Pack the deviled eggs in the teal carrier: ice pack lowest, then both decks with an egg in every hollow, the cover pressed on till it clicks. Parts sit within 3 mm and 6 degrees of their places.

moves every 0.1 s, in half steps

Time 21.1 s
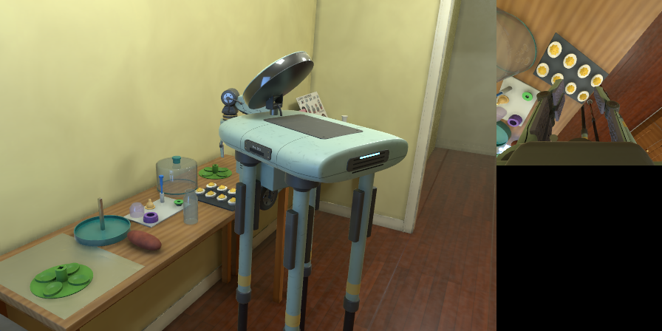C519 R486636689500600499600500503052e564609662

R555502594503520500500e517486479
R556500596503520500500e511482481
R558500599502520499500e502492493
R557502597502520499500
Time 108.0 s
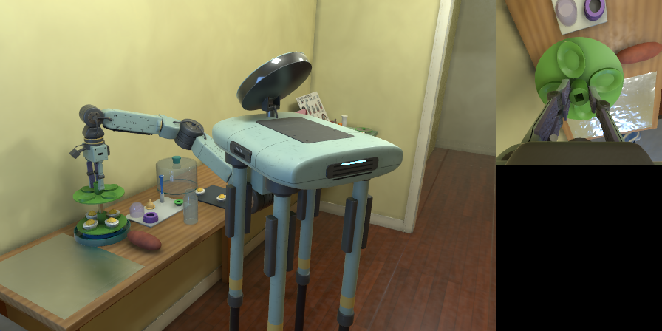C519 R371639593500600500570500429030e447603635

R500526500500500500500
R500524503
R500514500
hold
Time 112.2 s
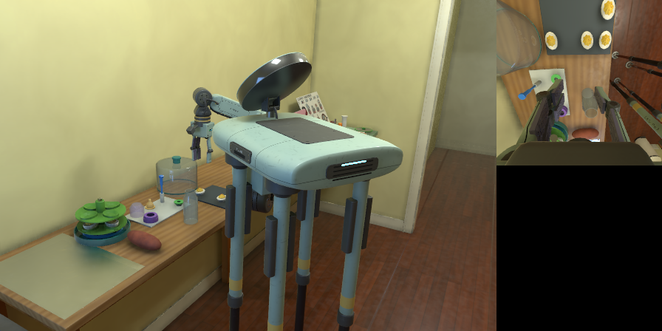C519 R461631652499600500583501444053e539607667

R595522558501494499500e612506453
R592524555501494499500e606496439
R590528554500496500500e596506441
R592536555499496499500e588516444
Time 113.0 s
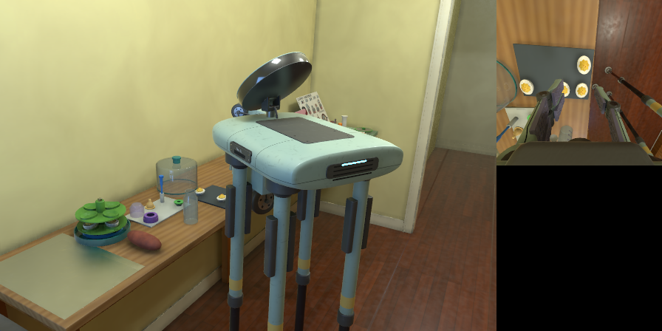C519 R497649674499600500587500451053e577613644

R538580524500496500500e534516466
R521568513501496499500
R508548506
R501526501
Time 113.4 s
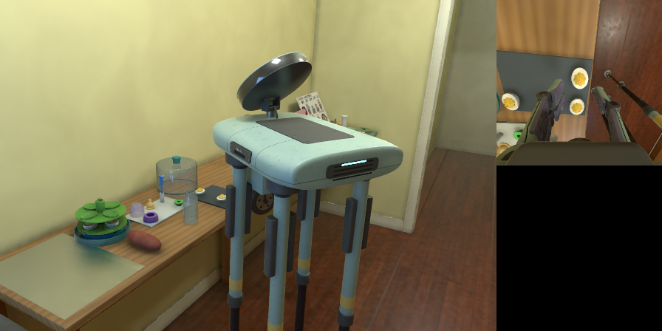C519 R501662676500600500588500453053e582618640

R500506500500500500500
hold
hold
R500500500
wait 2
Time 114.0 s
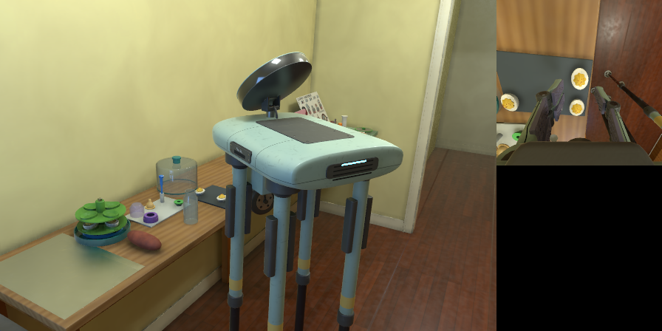C519 R501662676500600500588500453053e582618640

R500518500500498500500
R501536501500496500500
R501550501500496500500
R501554501500496500500
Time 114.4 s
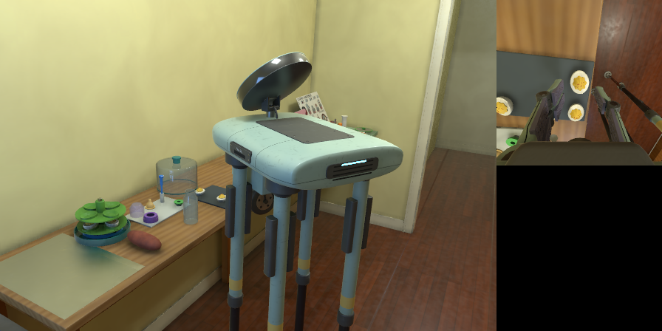C519 R502669677500600500589500455053e583622640

R500548500
R500540500
R500530500
R501524499
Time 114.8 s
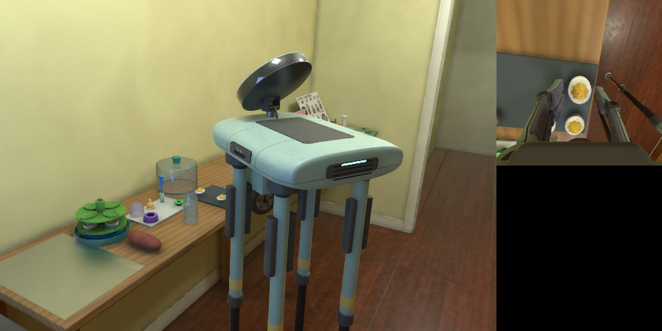C519 R502678677500600500590500456053e584626641

R500514500
hold
hold
hold
R500498500500500500486
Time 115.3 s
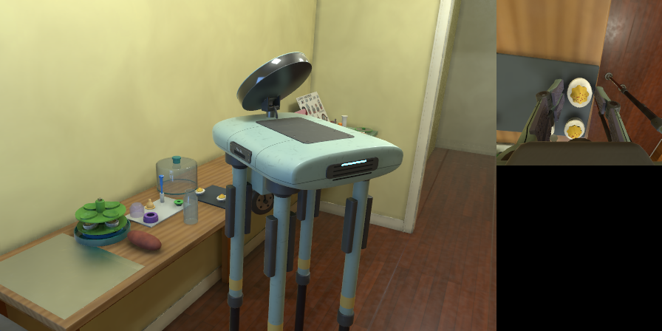C519 R502679677500600500590500456053e584627641

hold
R500500500
hold
hold
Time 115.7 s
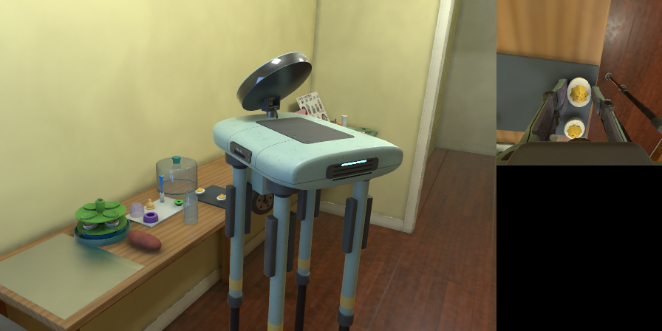C519 R502679677500600500590500456040e584627641

R500500500500500500497
R500488500
R500466500500500500496
R497436497500500500509
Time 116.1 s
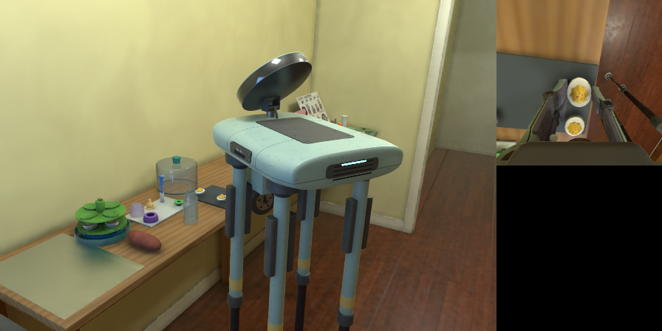C519 R502676677500600500590500456040e584625640

R489412492
R472404483
R453408473500502500500e463436514
R435418463e453432518
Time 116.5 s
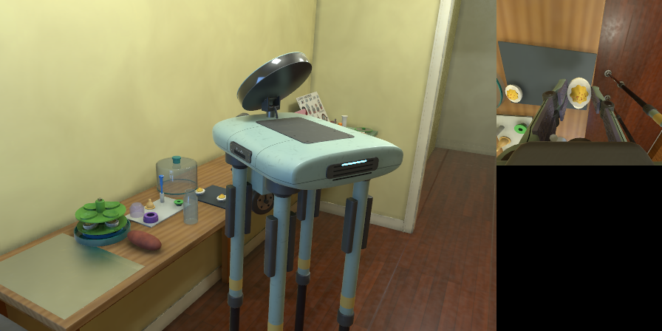C519 R496657673500600500589500455040e579614642

R425432456500502500500
R417442450
R412452449499502501500e431462541
R408460448499502501500e424474551
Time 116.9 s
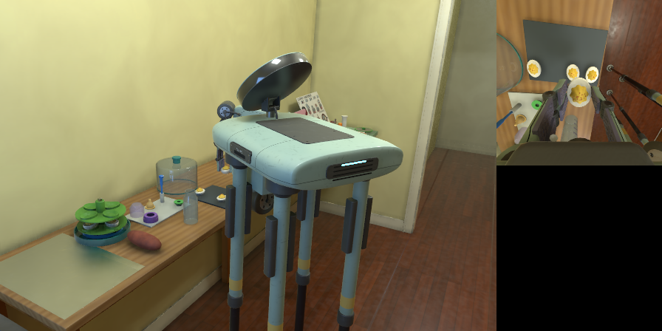C519 R479644663500600500589500454040e566603648

R407466446e414484555
R407472446500502500500e407490554
R407474446e398498554
R407476446499502501500e392502551
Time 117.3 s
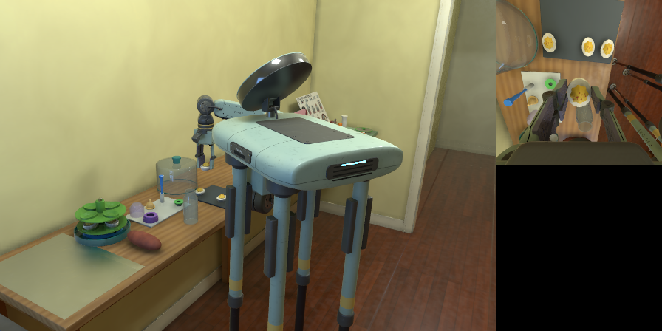C519 R459637652501600500588500453040e545600660

R405478445e390496540
R405480445500502500500e385492527
R405478445501502501500e384492517
R405480445e383498510
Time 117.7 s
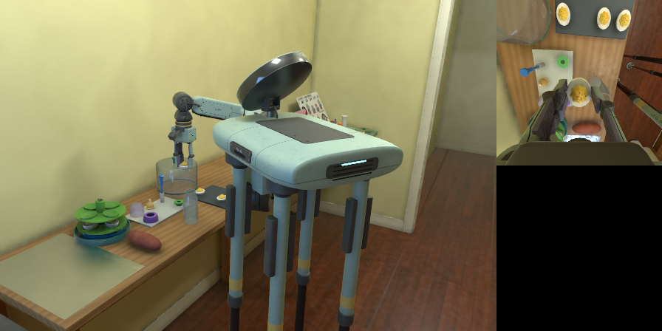C519 R439633640501600500588499452040e521598666

R405480445500502503500e383500501
R404482443e387494489
R405484445e384502483
R405488445500502500500e390502474
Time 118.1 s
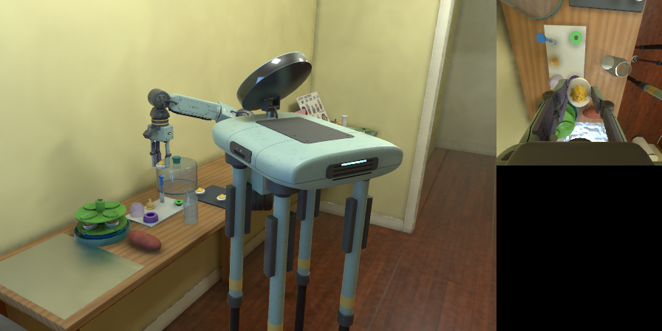C519 R421629629500600500587500451040e495598664

R402492445
R402498445
R404504443500502503500
R404518446
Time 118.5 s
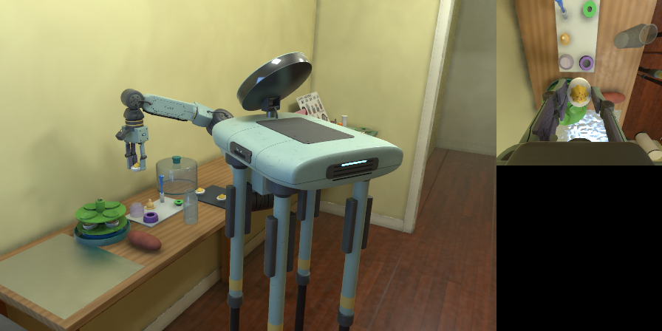C519 R398628616501600500586499450040e473596654

R410536449
R419554456
R435568466500502503500
R453570476
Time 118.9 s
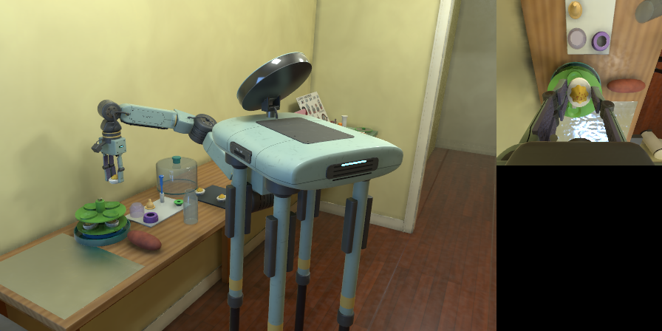C519 R381638606501600500586499449040e458601646

R475558489
R492536497
R499516501
hold
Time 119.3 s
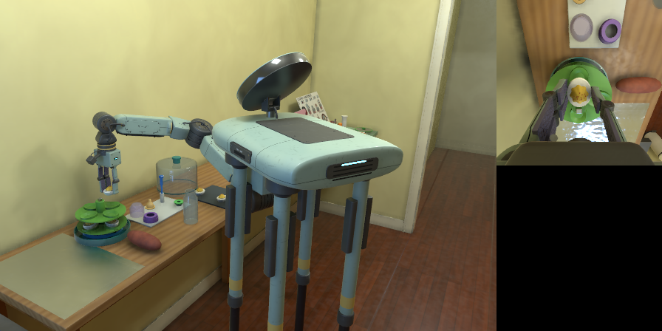C519 R378647604500600500586500448040e455604646

hold
hold
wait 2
R500518500
R500538500
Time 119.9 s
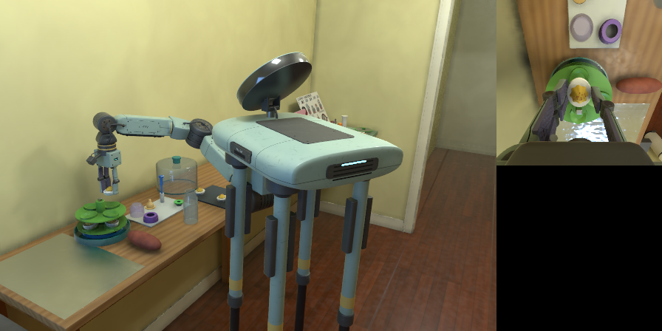C519 R378648604500600500586500449040e455605647

R499546501
R500544500
R500534500
R501526501500500500510
